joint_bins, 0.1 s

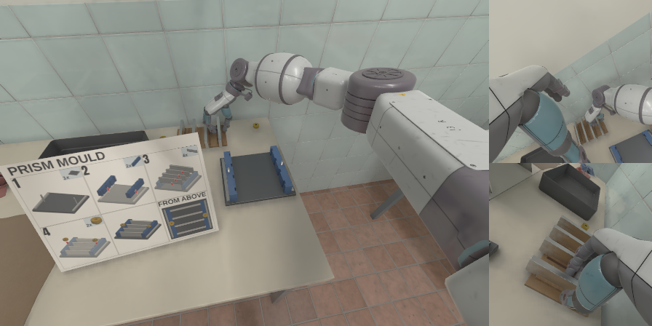R joints 107 23 -95 56 123 -60 -66, 880 -39 42, -1 0 -100, 5 100 0, 25, tips 21 35 153, 30 81 154, 6 80 154. L joints 130 16 -59 96 69 -115 69, 664 -72 588, 0 0 -100, -100 0 0, 119, tips 22 14 152, 30 -130 154, 6 -130 154. Torso joints 460. Base. Head -11 49. Camera 203 -15 575, 65 -13 -75, -20 -98 0

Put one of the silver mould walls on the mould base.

128 128 128 128 128 128 128 54 128 128 128 128 128 128 128 128 128 128 128 128 128 128 128 128 255 128 128 128 128 128 128 128 128 128 128 128 128 128 128 128
